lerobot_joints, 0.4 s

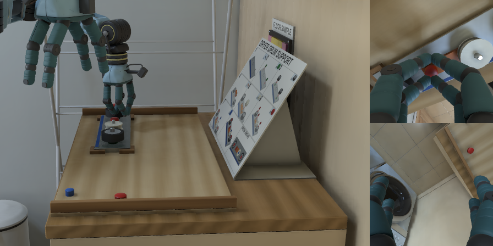R joints 119 -8 -120 31 -47 99 125, 569 -20 305, 0 0 -100, 0 100 0, 112, tips 19 -66 131, 19 66 131, -19 66 131, -19 -66 131. L joints 84 121 -97 119 -93 75 -86, 261 526 66, 5 0 -100, 10 -100 0, 0, tips 19 6 131, 19 -6 131, -19 -7 131, -19 6 131. Torso joints 735. Base. Camera 1146 -657 473, -47 83 -29, 87 50 1
{"right_j1.pos": 119.0, "right_j2.pos": -8.0, "right_j3.pos": -120.1, "right_j4.pos": 31.2, "right_j5.pos": -47.1, "right_j6.pos": 98.8, "right_j7.pos": 124.7, "right_grip.pos": 100, "right_thumb_x.pos": 18.6, "right_thumb_y.pos": -65.9, "right_thumb_z.pos": 131.1, "right_index_x.pos": 18.6, "right_index_y.pos": 65.7, "right_index_z.pos": 131.2, "right_middle_x.pos": -18.6, "right_middle_y.pos": 65.7, "right_middle_z.pos": 131.2, "right_ring_x.pos": -18.6, "right_ring_y.pos": -65.7, "right_ring_z.pos": 131.2, "left_j1.pos": 84.1, "left_j2.pos": 121.5, "left_j3.pos": -96.9, "left_j4.pos": 119.4, "left_j5.pos": -93.4, "left_j6.pos": 75.1, "left_j7.pos": -86.4, "left_grip.pos": 0, "left_thumb_x.pos": 19.0, "left_thumb_y.pos": 6.3, "left_thumb_z.pos": 130.6, "left_index_x.pos": 18.6, "left_index_y.pos": -6.4, "left_index_z.pos": 130.9, "left_middle_x.pos": -18.6, "left_middle_y.pos": -7.1, "left_middle_z.pos": 130.6, "left_ring_x.pos": -18.6, "left_ring_y.pos": 5.7, "left_ring_z.pos": 130.5, "t1.pos": 735.4, "forward.pos": 0.0, "left.pos": 0.0, "turn_left.pos": 0.0}

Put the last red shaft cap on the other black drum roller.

{"right_j1.pos": 118.8, "right_j2.pos": -8.1, "right_j3.pos": -120.1, "right_j4.pos": 30.7, "right_j5.pos": -47.1, "right_j6.pos": 98.9, "right_j7.pos": 124.5, "right_grip.pos": 100, "right_thumb_x.pos": 18.6, "right_thumb_y.pos": -65.8, "right_thumb_z.pos": 131.2, "right_index_x.pos": 18.6, "right_index_y.pos": 65.7, "right_index_z.pos": 131.2, "right_middle_x.pos": -18.6, "right_middle_y.pos": 65.7, "right_middle_z.pos": 131.2, "right_ring_x.pos": -18.6, "right_ring_y.pos": -65.7, "right_ring_z.pos": 131.2, "left_j1.pos": 84.3, "left_j2.pos": 114.7, "left_j3.pos": -90.9, "left_j4.pos": 124.2, "left_j5.pos": -92.7, "left_j6.pos": 80.8, "left_j7.pos": -63.1, "left_grip.pos": 33, "left_thumb_x.pos": 19.0, "left_thumb_y.pos": 26.7, "left_thumb_z.pos": 131.0, "left_index_x.pos": 18.6, "left_index_y.pos": -26.8, "left_index_z.pos": 131.5, "left_middle_x.pos": -18.6, "left_middle_y.pos": -24.8, "left_middle_z.pos": 131.2, "left_ring_x.pos": -18.6, "left_ring_y.pos": 25.0, "left_ring_z.pos": 131.5, "t1.pos": 735.4, "forward.pos": 0.0, "left.pos": 0.0, "turn_left.pos": 0.0}
